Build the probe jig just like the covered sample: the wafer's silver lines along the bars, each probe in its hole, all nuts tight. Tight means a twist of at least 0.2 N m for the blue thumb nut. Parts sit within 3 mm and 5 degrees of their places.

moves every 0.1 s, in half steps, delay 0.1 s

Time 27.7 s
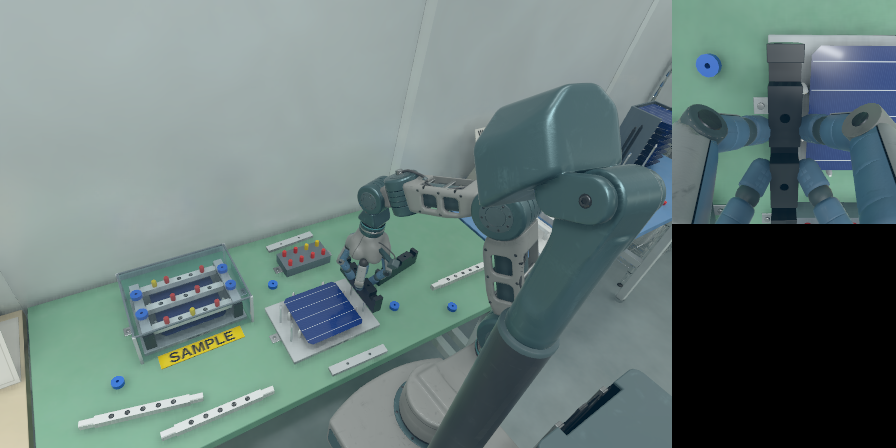C540 R537703439500600499403500524033t500475657i527500658m500527657r474500656e585606395

Ri477499489m503479490r519499491
Ri477499489m503479490r519499491
Ri477499489m503479490r519499491
R500502500i477499489m503479490r519499491e500508496
R500518500i477499489m503479490r519499491
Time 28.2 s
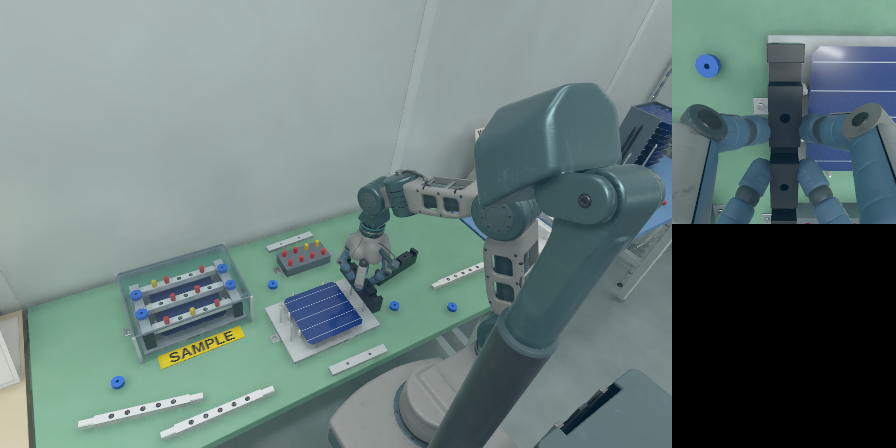C540 R537703439500600500403500524033t500475657i527500658m500527657r474500656e585606395

R500536500i477499489m503479490r519499491
R500548500i477499489m503479490r519499491
R500550500i477499489m503479490r519499491
R500540500i477499489m503479490r519499491
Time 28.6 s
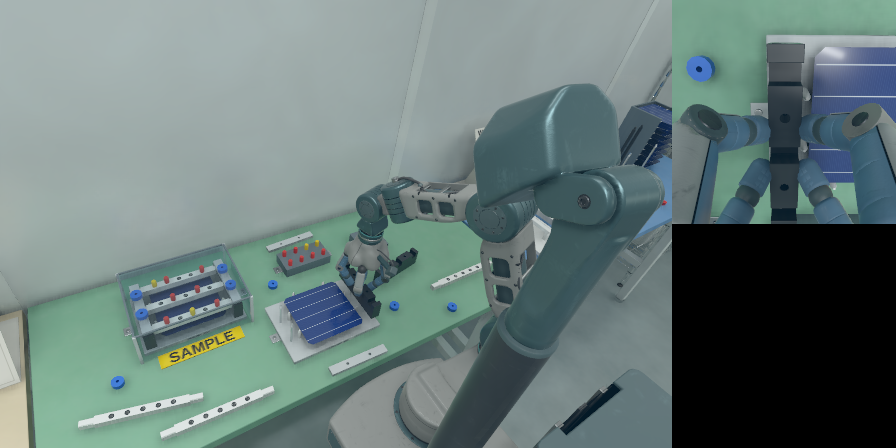C540 R537711439500600499403500524033t500475657i527500658m500527657r474500656e582609398

R500528500i477499489m503479490r518499491
R500512500i477499489m503479490r518499491
Ri477499489m504479490r518499491
Ri477499489m504479490r518499491
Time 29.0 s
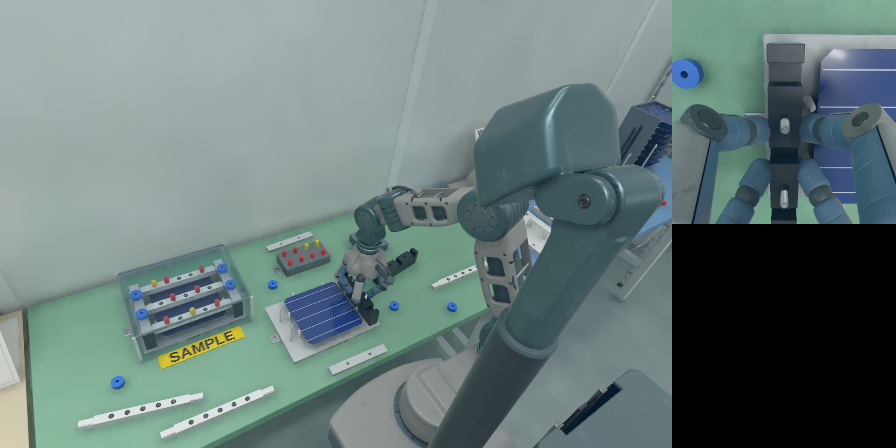C540 R537716439500600499403500524033t500475657i527500658m500527657r474500656e581610399

Ri477499489m504479490r518499491
Rt501514494i477499489m504479490r518499491
R500500500t500507497i488499495m502489496r509499496
Rt500501500i499500500m500500501r500500501
Rt500498500i502500500m500502500r498500500
Rt500496500i504500500m500504500r496500500
Rt500491499i508500499m500508499r491500499
Rt500490499i508500499m500509499r490500500
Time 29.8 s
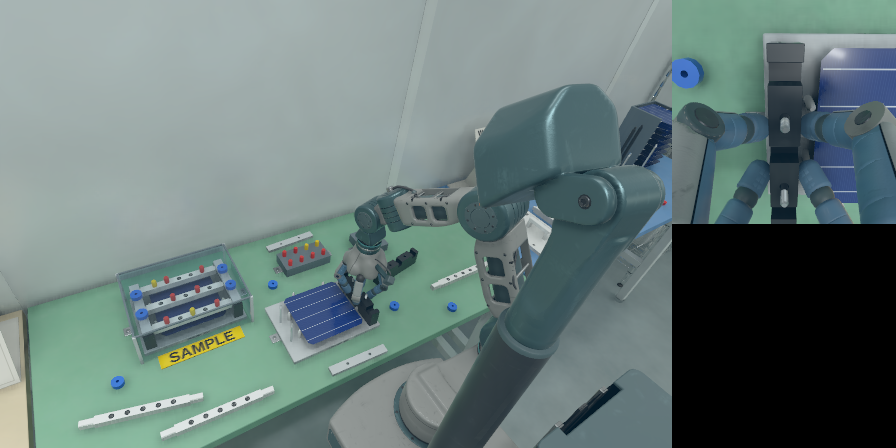C540 R537716439500600499403500524043t500469657i532500658m500531658r469500657e581610399

R500490500t500493500m500505500r494500501
R500468500t500498501i502500500r499500501
R500448500
R500438500t500501500i499500500m500499500
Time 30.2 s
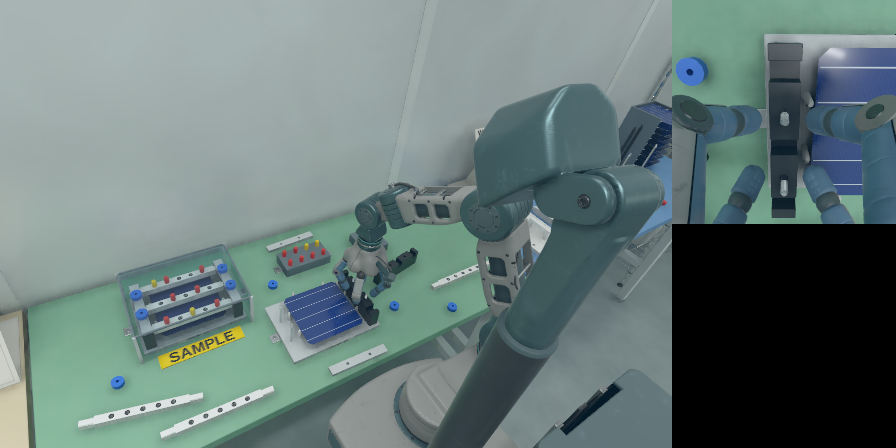C540 R537712439500600500403500524055t500463658i537500657m500537658r463500658e582609398

R505436505500506500500
R514436516498518500500
R529456535498538500500
R545492555500560500500
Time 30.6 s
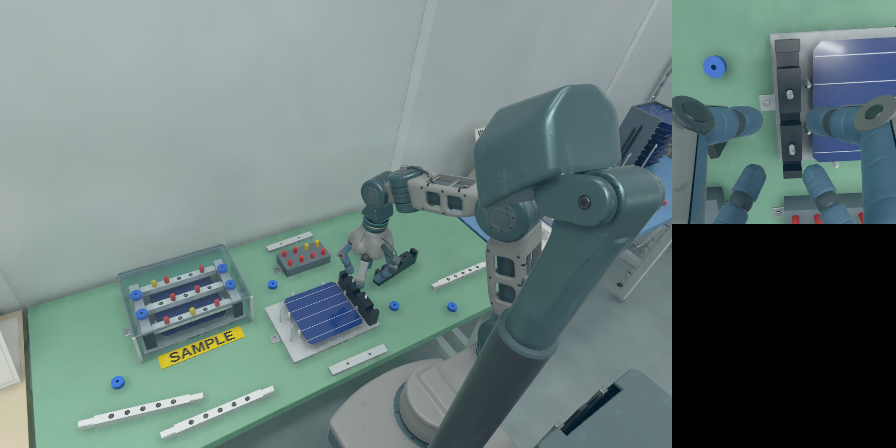C540 R539698441499600499406499533053t500464657i536500657m500536658r464500658e586606395

R559520569500576498500
R564528575500582498500e506522533
R562528575500584500500e509524537
R561528571502584500500e509522539
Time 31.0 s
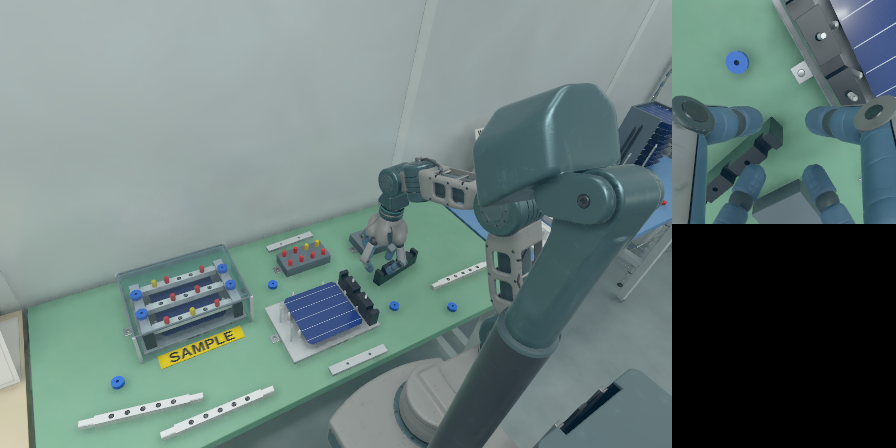C540 R551702455500600499437501578053t500464657i536500657m500536658r464500658e588608400

R561530571502580500500e511520541
R559528569502578500500e510524545
R549526556502564500500e510524535
R533528538502544500500e505520528
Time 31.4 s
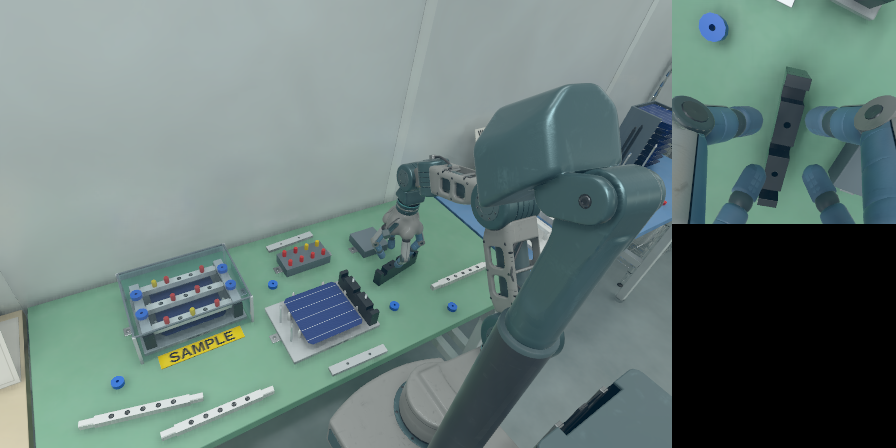C540 R565709471499600500495500600053t500464657i536500657m500536658r464500658e591614411

R519522520502524500500
R507510509
hold
R500500500500500500500
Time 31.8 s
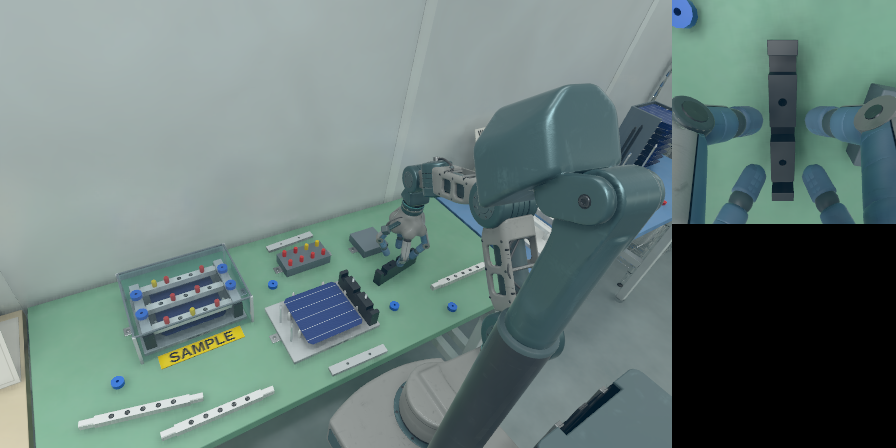C540 R567711474500600500506500600053t500464657i536500657m500536658r464500658e592616413

hold
hold
R498514496
R499530494
R500538496
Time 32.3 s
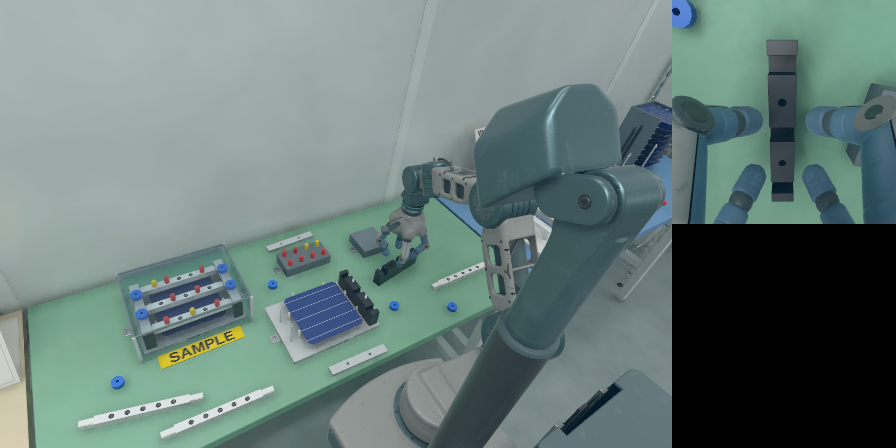C540 R567712474499600500506500600053t500464657i536500657m500536658r464500658e591616413

R500532500
R500518500
hold
hold
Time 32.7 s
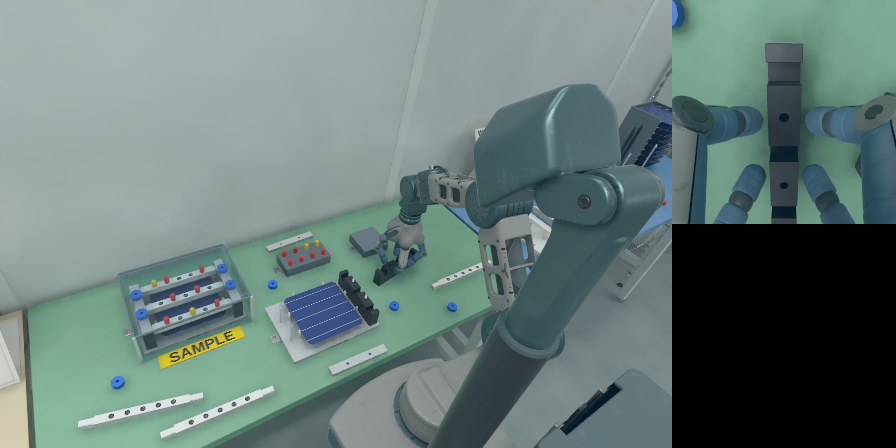C540 R567719473500600500506500600053t500464657i536500657m500536658r464500658e591618415

R498500500
hold
hold
Rt500505500i496500500m500495500r505500500
hold
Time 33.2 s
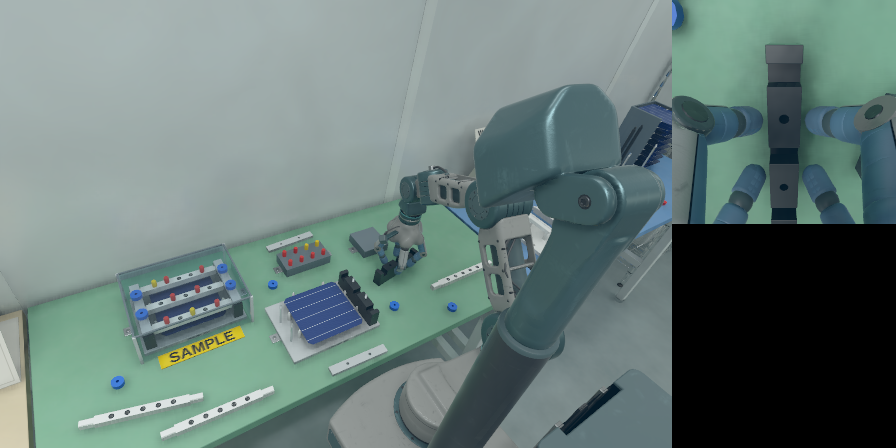C540 R567719473500600500506500600051t500465657i536500657m500535658r465500658e590618415

Rt500505500i496500500m500495500r505500500
Rt500505500i496500500m500495500r505500500
Rt500505500i496500500m500495500r505500500
Rt500505500i496500500m500495500r505500500
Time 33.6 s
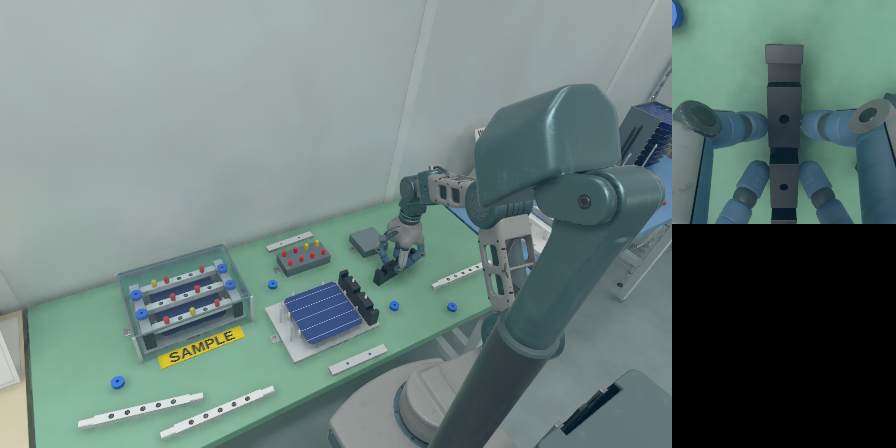C540 R567719473500600500506500600040t500471657i531500657m500530658r471500658e590618415

Rt500499500i496500500m500499500r501500500
R500500500t500502499i499500500m500497499r503500499
Rt500507497i492500497m500489496r511500496
Rt500513495i484500493m500481492r519500492
R500496500t500515494i479500490m500477489r523500489
R500480500t500513494
R500458500
R500444500r521500490
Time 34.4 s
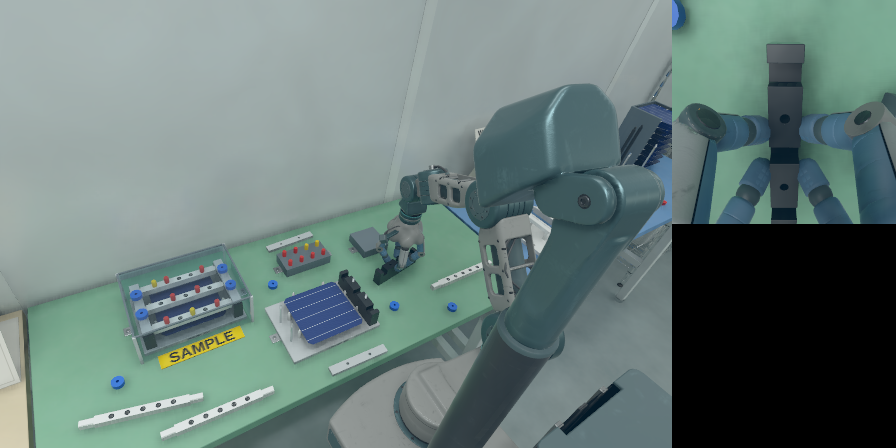C540 R567718473500600500506500600033t500474657i527500657m500527657r474500657e591617415

R500440500
R500440500t500512495
R500440500
R498440500
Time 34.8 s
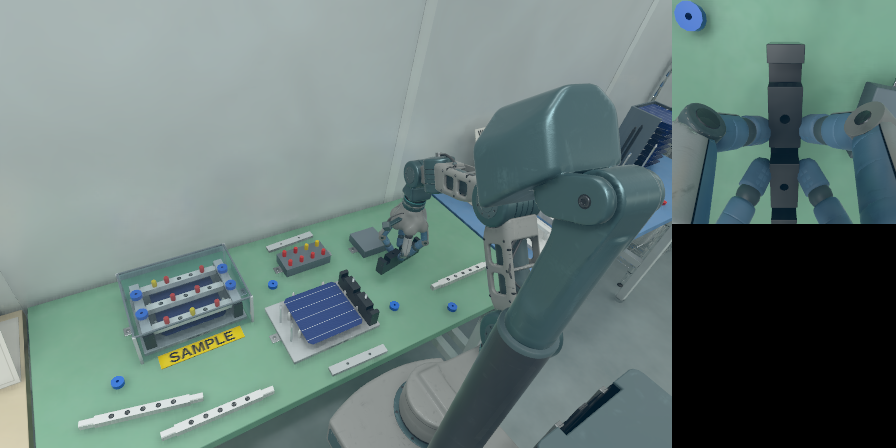C540 R567706473499600500506500600033t500475656i527500657m500527657r474500657e592613411

R498440500
R494438497500496498500
R482438486500490498500
R453456462500476500500
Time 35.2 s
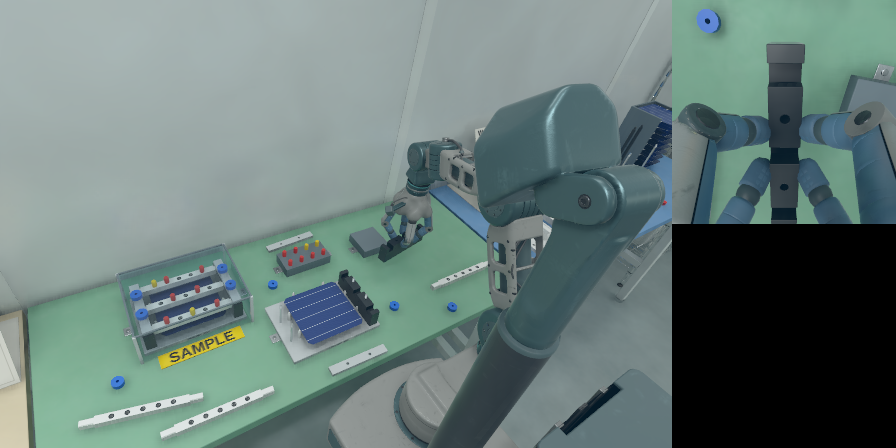C540 R567693473500600500505500600033t500475656i527500657m500527657r474500657e593610408

R424478437500460500500e486490466
R406494421500450500500e478494466
R399500418500448500500
R399504418498448500500
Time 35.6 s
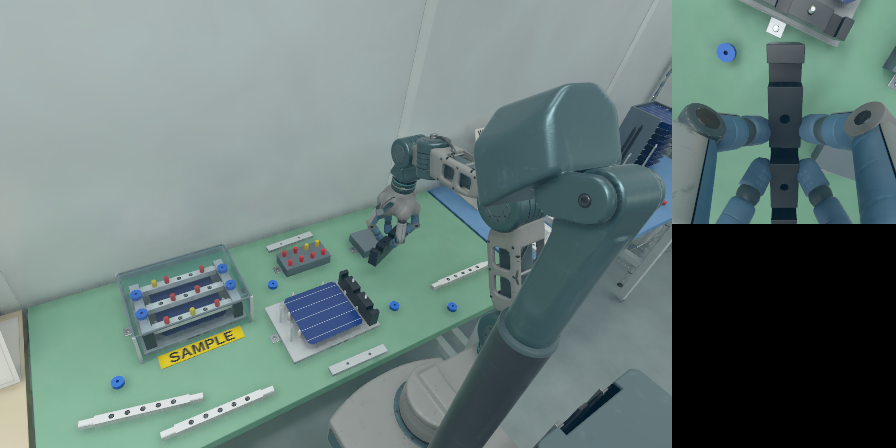C540 R550687459500600501475499597033t500475656i527500657m500527657r474500657e588607400

R399506418498446500500
R399504416498446500500
R399504416498448500500
R399504418500448500500
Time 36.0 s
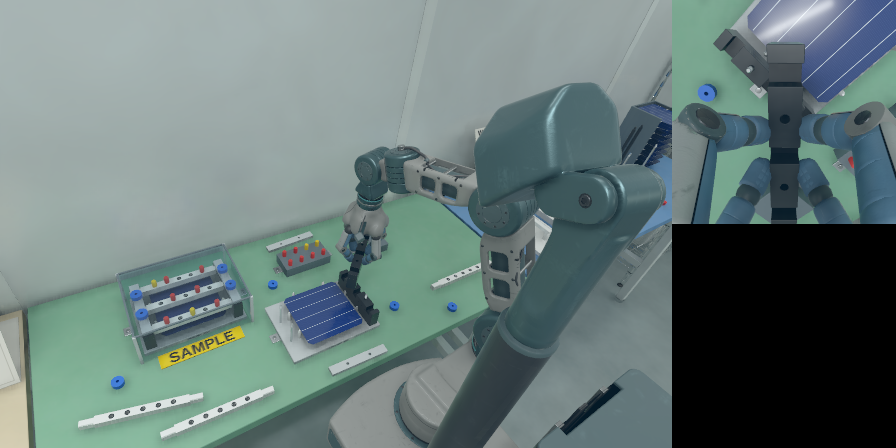C540 R531689444500600500444500583033t500475656i527500657m500527657r474500657e583606397

R399506418500448500500e451510494
R399504418498446500500
R401506418498448502500
R404510421498450502500
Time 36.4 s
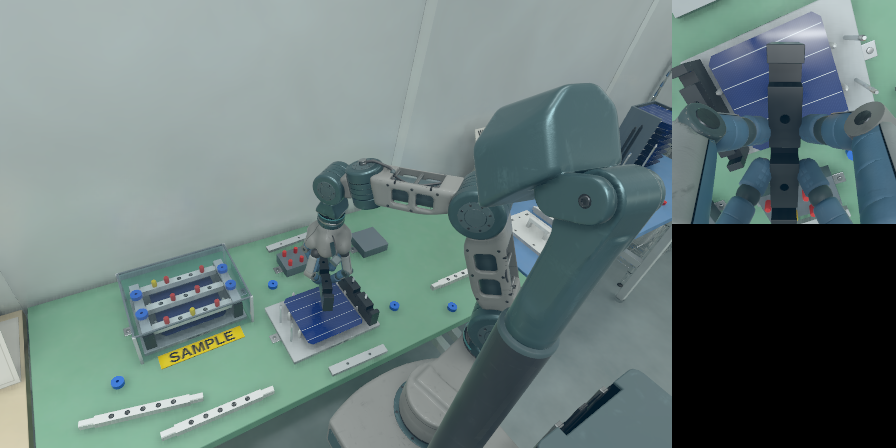C540 R510690427501600500417501555033t500475656i527500657m500527657r474500657e572607397

R414518428500454502500
R442530453500470500500
R473538477500486500500
R493526495
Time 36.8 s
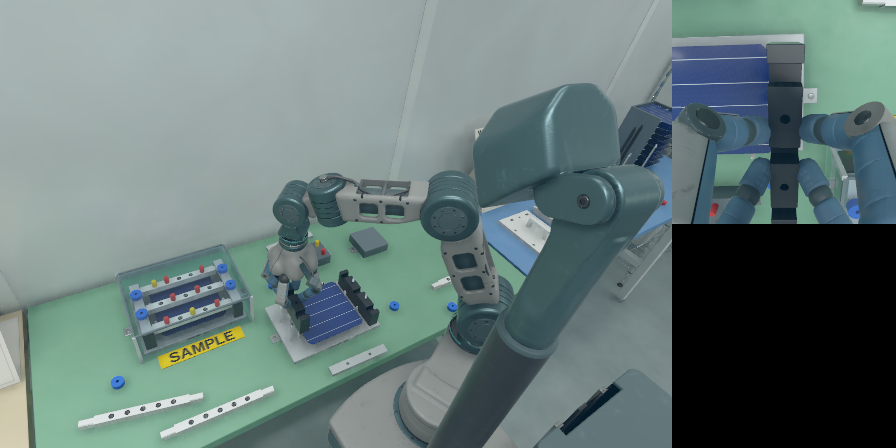C540 R492695412501600500403501526033t500475656i527500657m500527657r474500657e559610397

hold
R500498500500500502500
hold
hold
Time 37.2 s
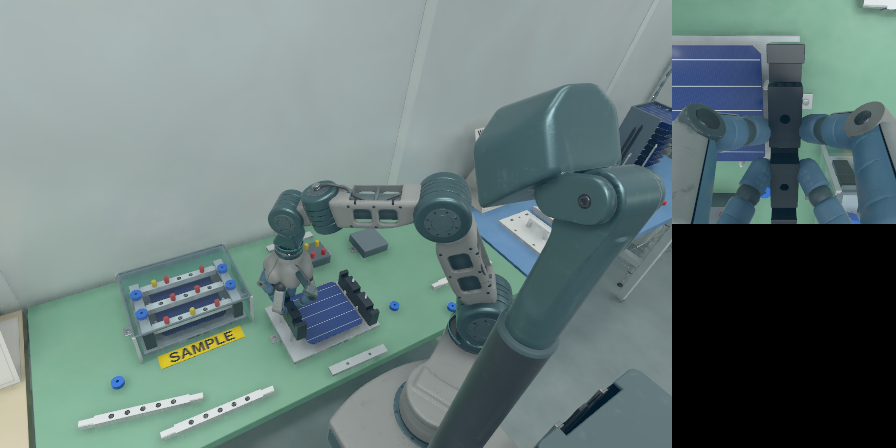C540 R491698412500600500403500525033t500475656i527500657m500527657r474500657e558610397

R500504502498500500500
R500510502
R500512502
R502512500
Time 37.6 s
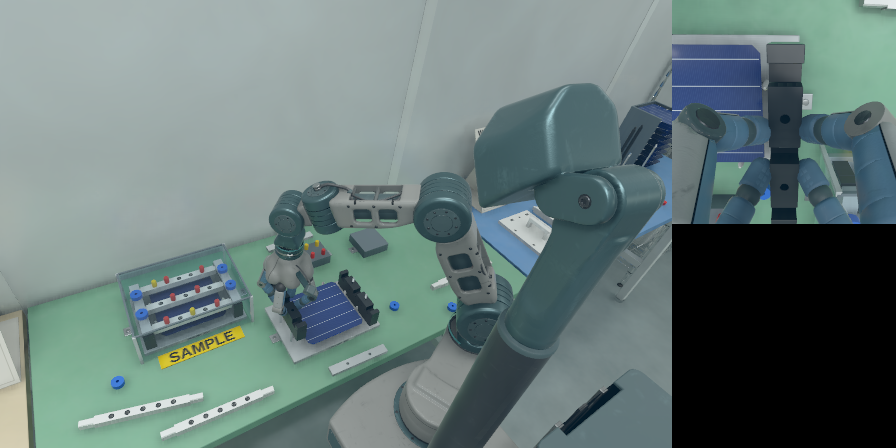C540 R491699412500600499403500525033t500475656i527500657m500527657r474500657e558611397

R500516500
R500518500
hold
R500502500
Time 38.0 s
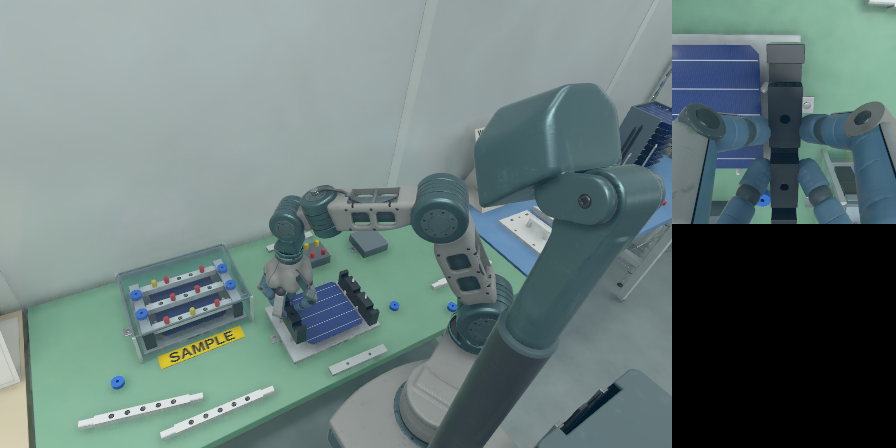C540 R491702412500600499403500525033t500475656i527500657m500527657r474500657e557611397

hold
hold
R500518500e498512496
R500538500
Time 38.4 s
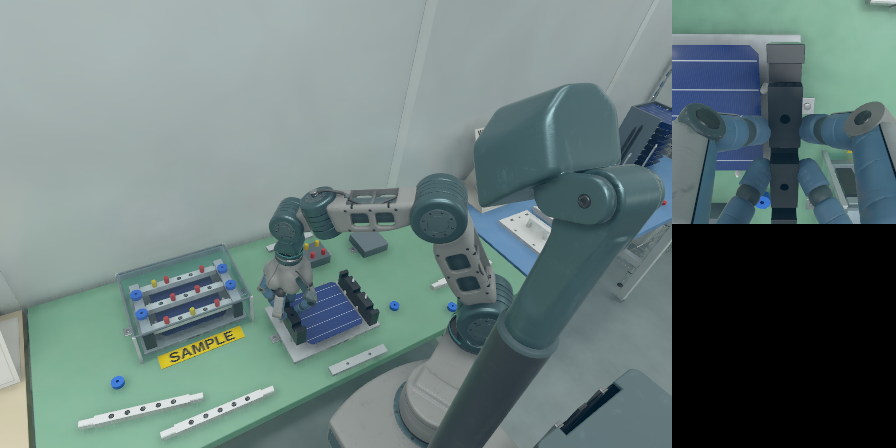C540 R491703412500600499403500525033t500475656i527500657m500527657r474500657e557612397

R500550500
R500550500
R500540500
R502528500
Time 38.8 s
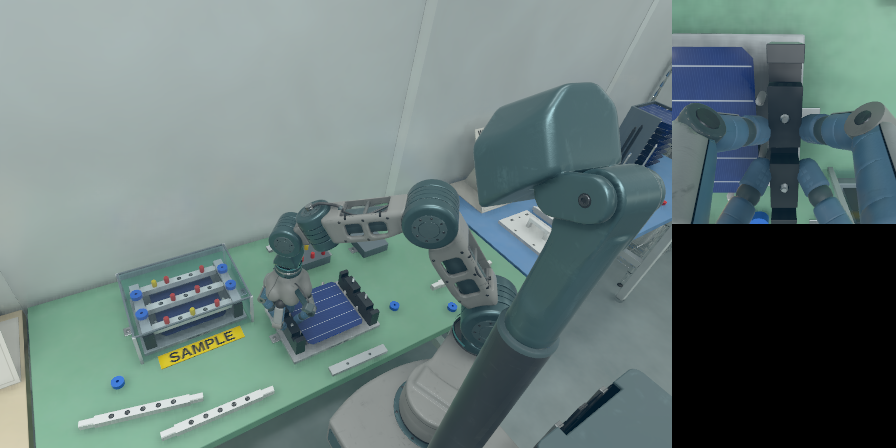C540 R491713412500600499403500525033t500475656i527500657m500527657r474500657e554615397

R500514500
Rt500511496i481501491m500478489r521501489
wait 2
R500500500t500506498i490501496m500489495r511501495
Rt500500499i500500501m500501500r500500501
Rt500498500i502500500m500502500r498500500
Rt500496500i504500500m500504500r496500500
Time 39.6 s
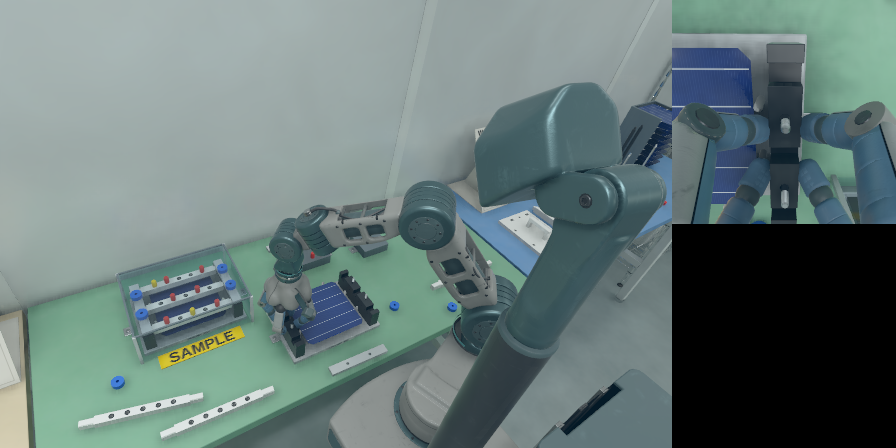C540 R491716412500600499403500525036t500473657i529500657m500528657r473500658e553616398

Rt500492500i508500499m500507499r491500499
R500498500t500491501i509500500m500508500r491500500
R500480500t500494500i505500500m500505500
R500458500t500498500i501500500r498500500
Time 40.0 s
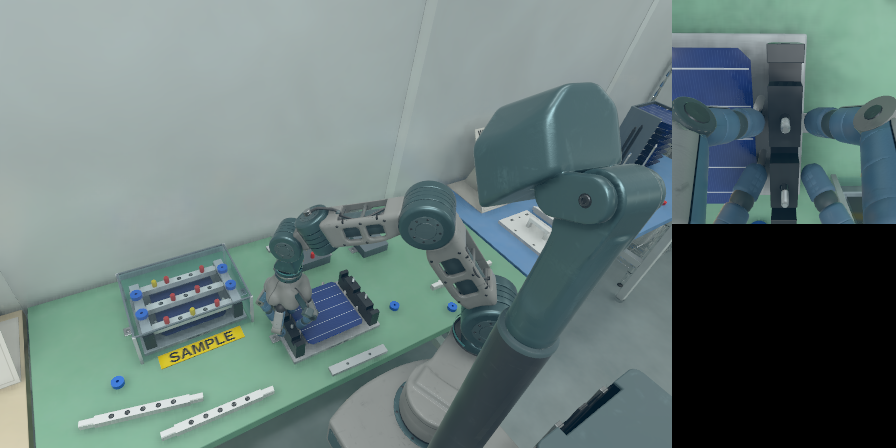C540 R491716412500600499403500525052t500465657i536500657m500535657r465500657e553616398

R500442500i499500500
R500438498500498500500
R495434491500490500500
R487438475500480500500
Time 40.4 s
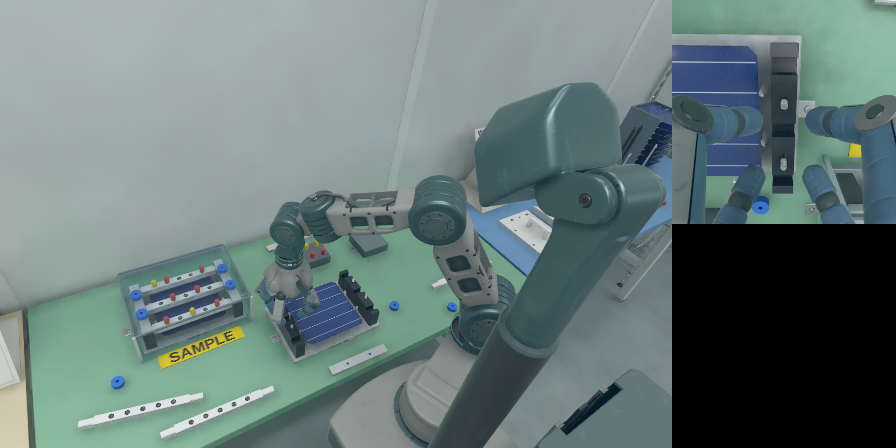C540 R491704412499600499403500523053t500464657i536500657m500536657r464500657e557612397

R469464447500456500500
R456496421500434500500
R448514406502422500500e454516473
R445516402502420500500
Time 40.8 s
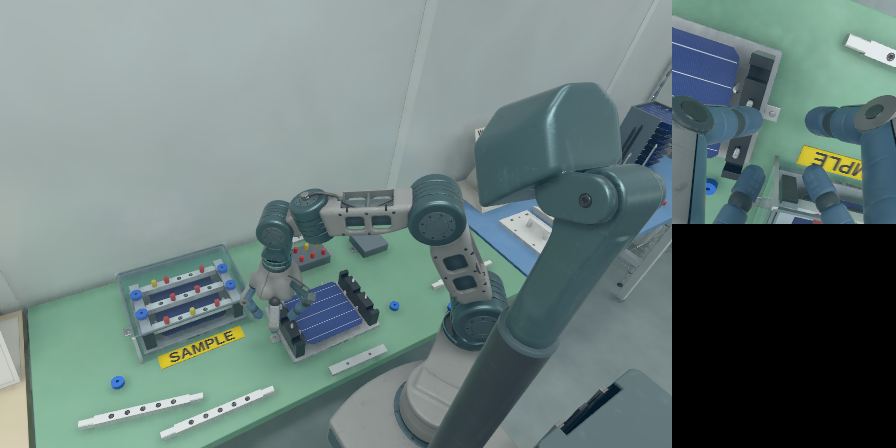C540 R484698399499600499401499487053t500464657i536500657m500536657r464500657e554611395

R447518402500420500500
R446518404500420500500
R448520404500422500500
R448518404500422500500
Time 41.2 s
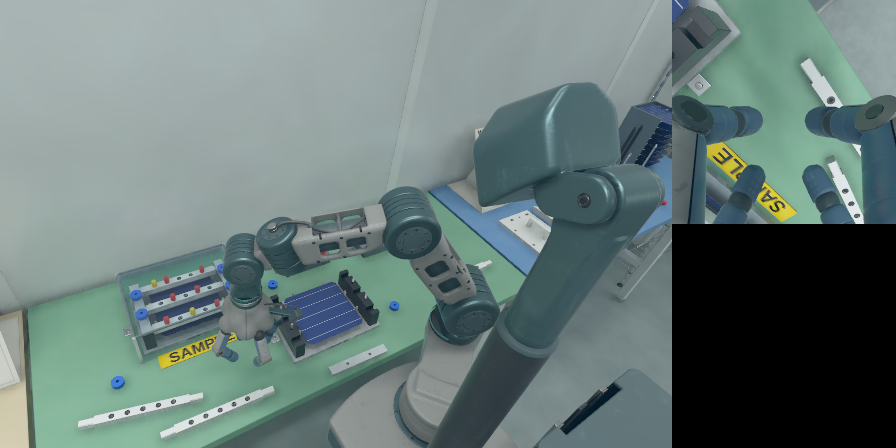C540 R471702376500600500430500429053t500464657i536500657m500536657r464500657e539615387

R450526409500426500500
R456538419500434502500e447534464
R471552447498456502500
R487562475498480502500
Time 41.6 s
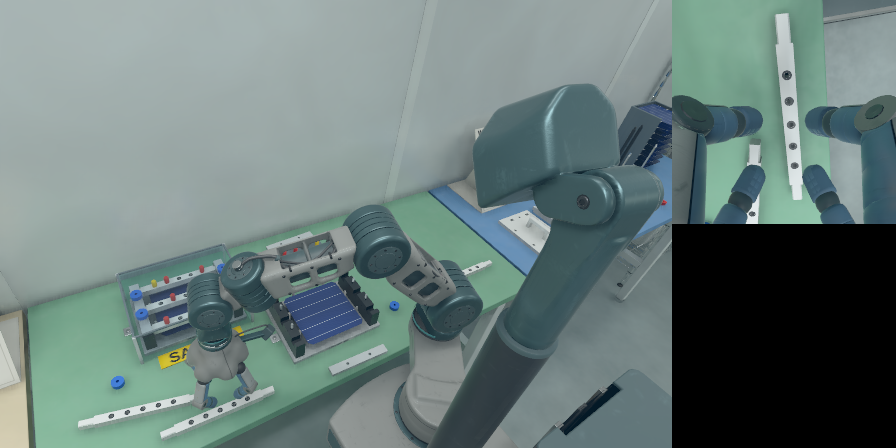C540 R462710360501600500469500405053t500464657i536500657m500536657r464500657e527622381

R496558497500494500500
R500548500
R500528500
hold
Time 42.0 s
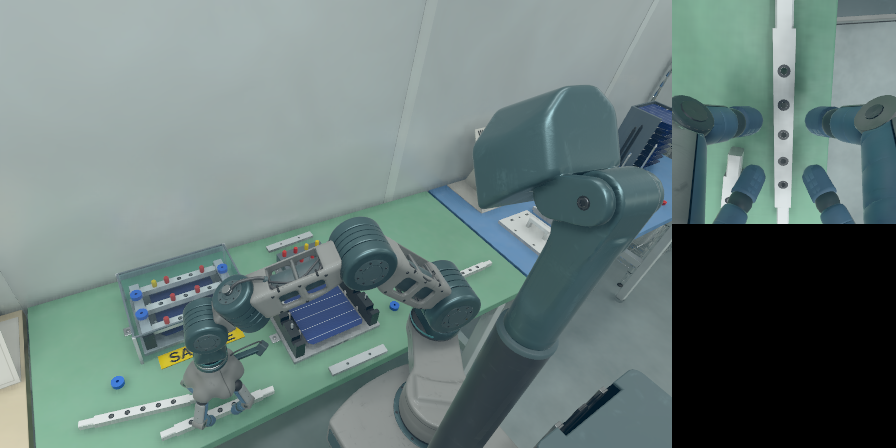C540 R462720359501600500472501404053t500464657i536500657m500536657r464500657e524625380

R502500502
hold
hold
R498514500t500504500i496500500m500496500r505500500
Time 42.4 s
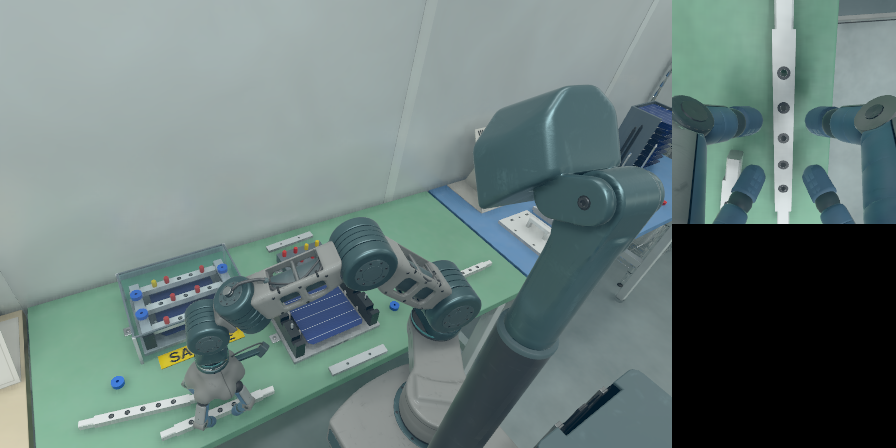C540 R462720359501600500472500404053t500464657i536500657m500536657r464500657e524625380

R498528502
R498534502498500502500t500504500m500496500
R500530500i497500500m500496499r504500499
R502518500t500508498i488500497m500488496r512500496
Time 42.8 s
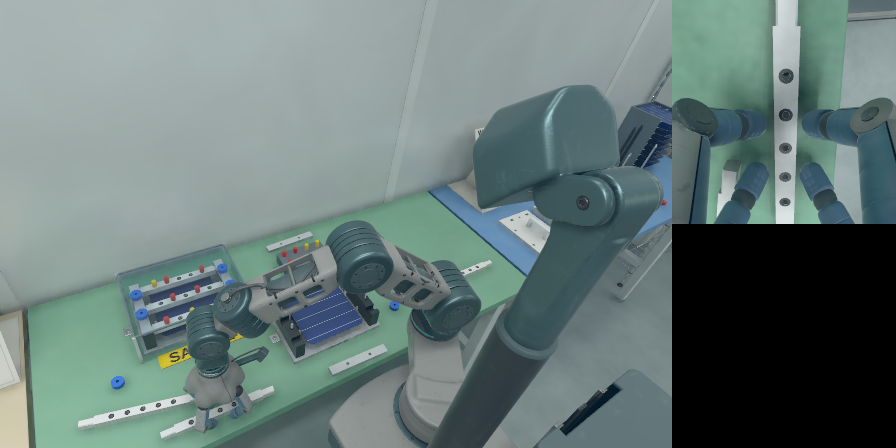C540 R462725359500600500472500404045t500468657i532500657m500532657r468500657e523627379

Rt500502499i497500499m500497499r504500499
Rt500499501i502500501m500503501r497500501
hold
Rm500504502
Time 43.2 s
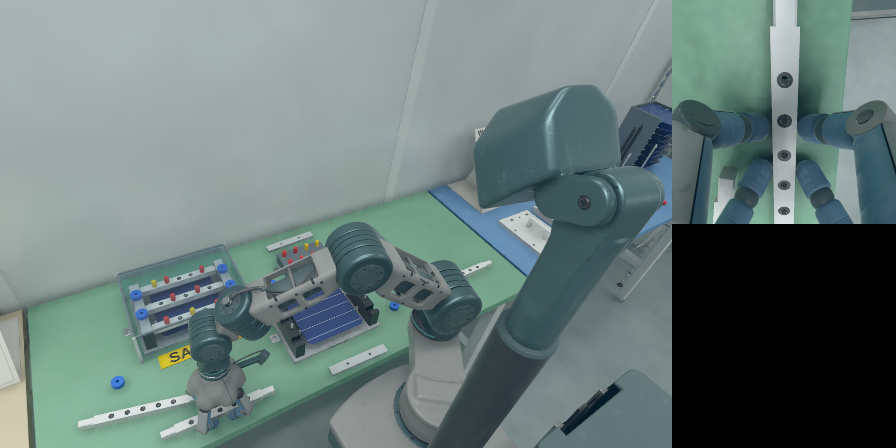C540 R462727359500600499472499404042t500469657i530500657m500530657r471500657e523628379

Rt500505500i497500501m500497501r503500501
hold
Rt500505500i495500500m500495500
Rt500505500i495500500m500495500r505500500
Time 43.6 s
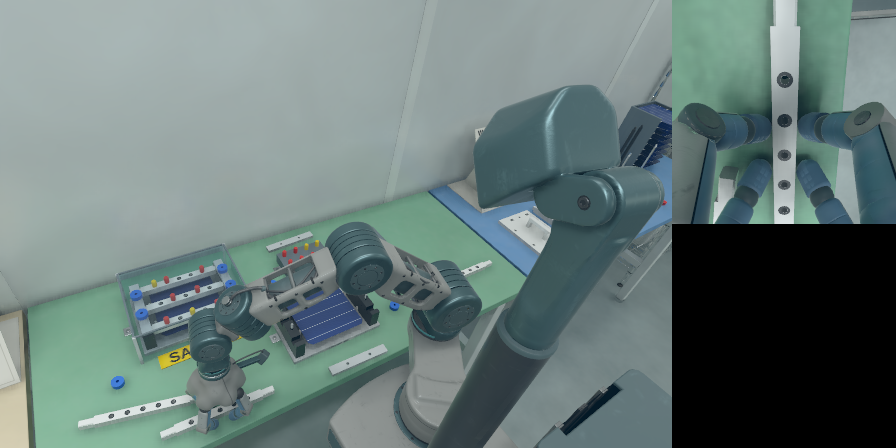C540 R462727359500600499472499404036t500474657i528500658m500528658r472500658e523628379

Rt500505500i495500500m500495500r505500500
Rt500505500i495500500m500495500r505500500
Rt500501500i499500500m500499500r501500500
Rt500504498i494500497m500494497r505500497
Rt500507496i489500495m500490495r510500495
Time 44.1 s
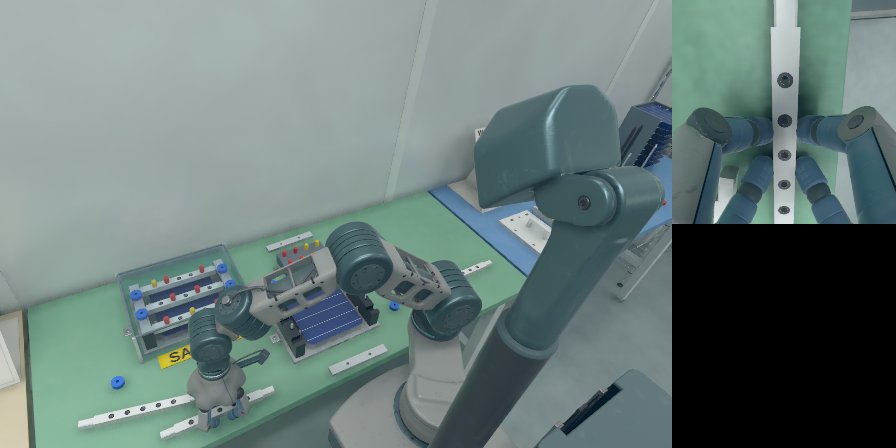C540 R462727359500600499472499404029t500477658i525500658m500525658r476500658e523628379

Rt500509496i486500494m500487494r513500494
R500490500
R500470500r511500495
R500452500
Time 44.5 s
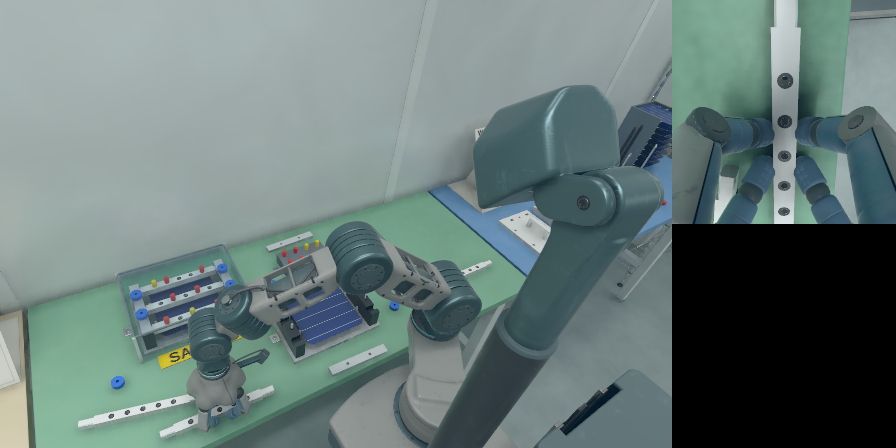C540 R462724359499600499472499404026t500478657i523500657m500523657r477500657e523627380

R500444500
R500442500e515482504
R500440500e512488502
R507440505
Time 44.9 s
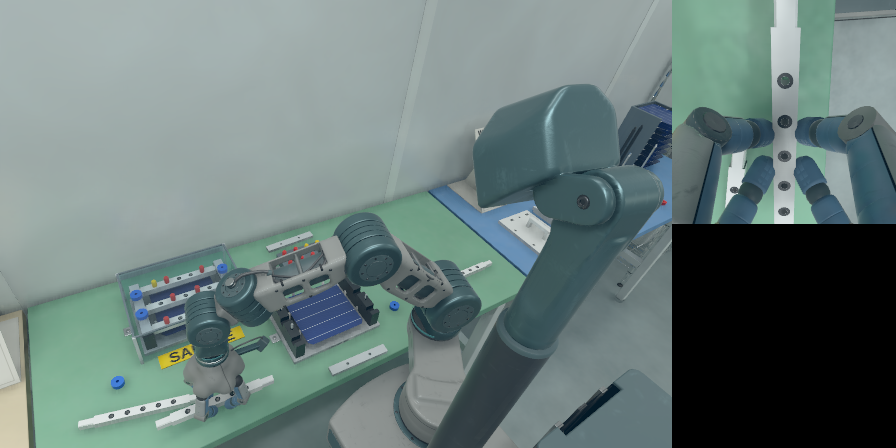C540 R462714359499600499472499404026t500478657i523500657m500523657r478500657e526623380

R516438514
R538448534
R568468560
R589486580500498498500
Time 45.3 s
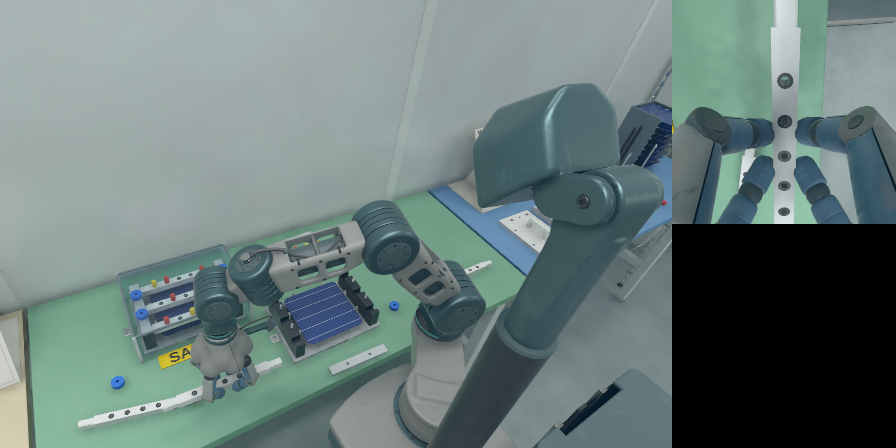C540 R470702366499600499472499404026t500478657i523500657m500523657r478500657e537616384

R597496585
R597498585
R597498585
R597498587500498500500
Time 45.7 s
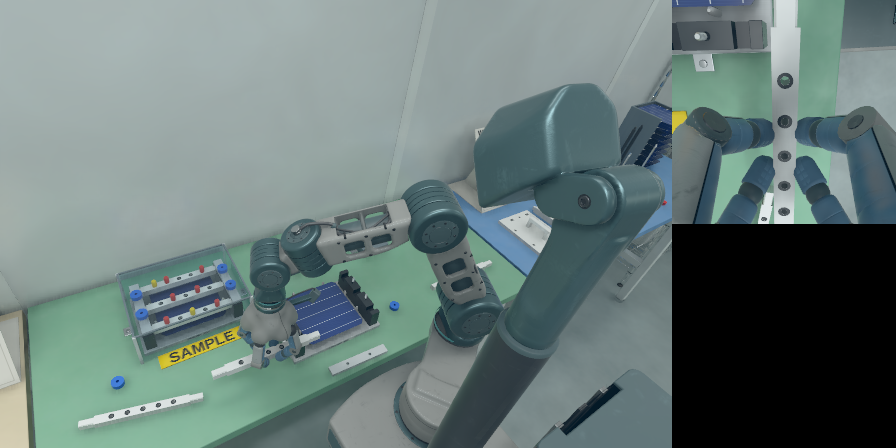C540 R488702382499600499473499404026t500478657i523500657m500523657r478500657e552610389

R597498587
R597498587502498498500
R597498585502498498500
R588508578
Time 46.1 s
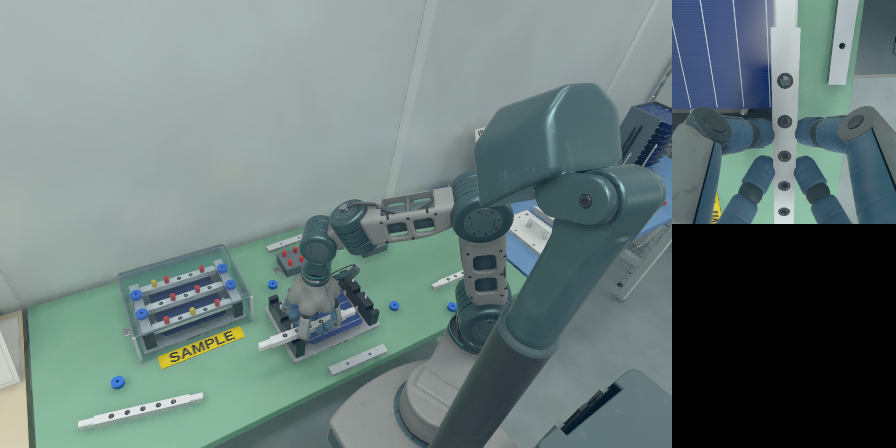C540 R508701400499600499474499403026t500478657i523500657m500523657r478500657e571604391

R575524565500498498500
R550538544
R525544521
R507534507
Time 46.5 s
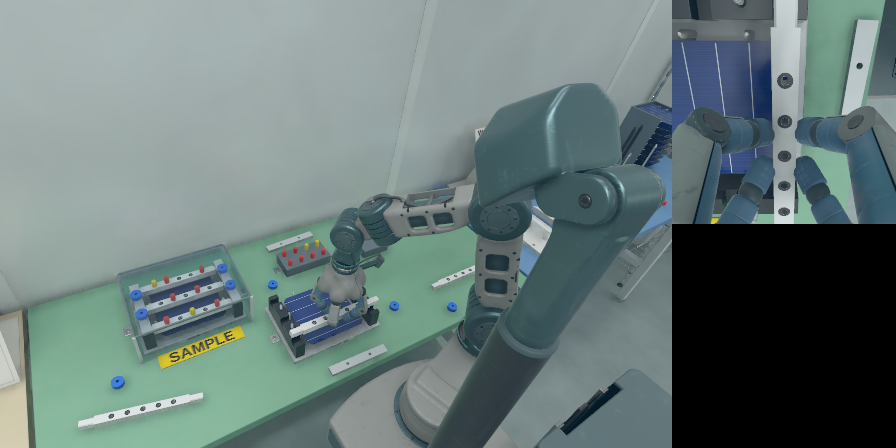C540 R522707412499600499476498403026t500478657i523500657m500523657r478500657e580603392

R500516502
hold
hold
R500504500
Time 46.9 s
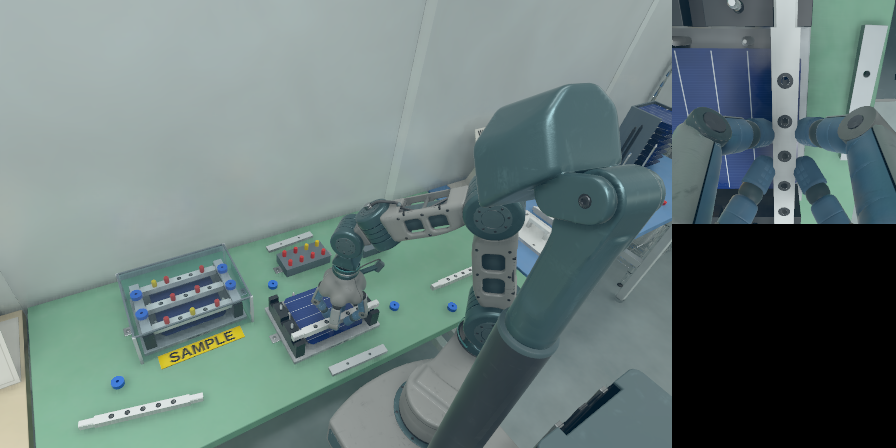C540 R522710412500600499475499403026t500478657i523500657m500523657r478500657e578603393

R498512500
R498516500
R500516500
R502516500
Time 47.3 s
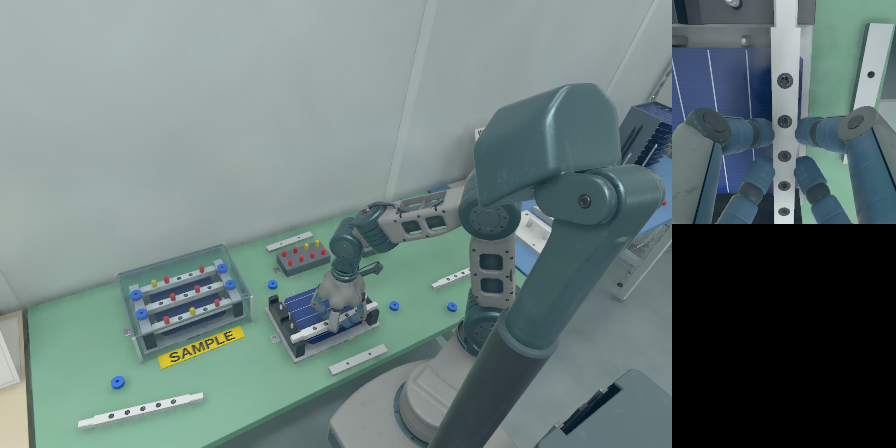C540 R522713412500600499475499403026t500478657i523500657m500523657r478500657e576604394

R500514500
R500508500
hold
R500500500
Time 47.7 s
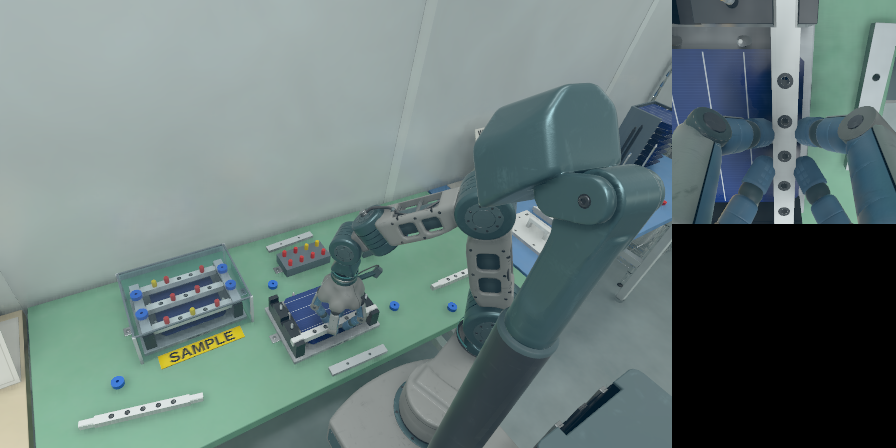C540 R522715412500600499475499403026t500478657i523500657m500523657r478500657e575604394

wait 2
Rt500504498i494500497m500494497r505500498
Rt500499500i499500500m500501500r499500500
Rt500498500i502500500m500502500r498500500
Rt500496500i504500500m500504500r496500500
Rt500492500i508500500m500508500r492500500
R500498500t500491500i508500500m500508500r491500500
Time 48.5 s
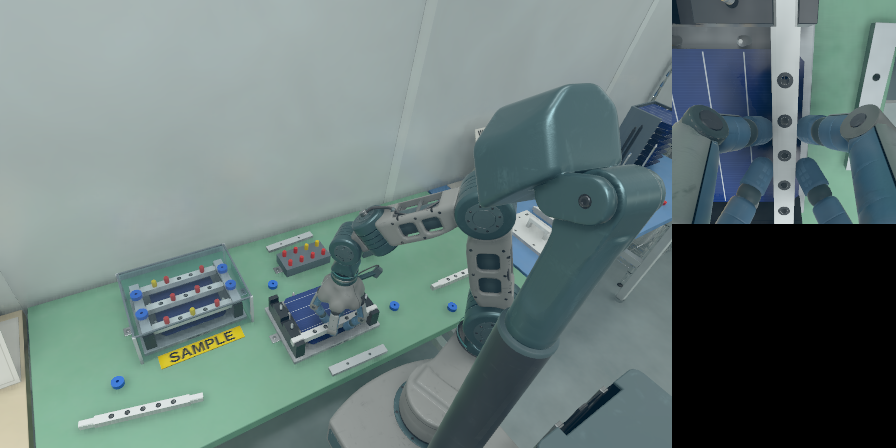C540 R522715412500600499475499403036t500473657i528500658m500528657r473500657e575604394

R500478500t500495500i505500500m500504500r495500500
R500456500i501500500
R500440500
R496434497
